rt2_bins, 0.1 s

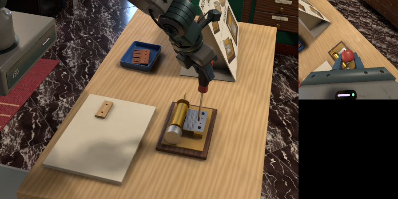R 703 -22 229, 29 43 -86, 81 -58 -1, 33. Base. Camera 824 -1094 898, -20 79 -58, 96 27 4

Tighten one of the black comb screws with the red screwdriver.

0 128 125 127 128 127 128 255 128 128 128
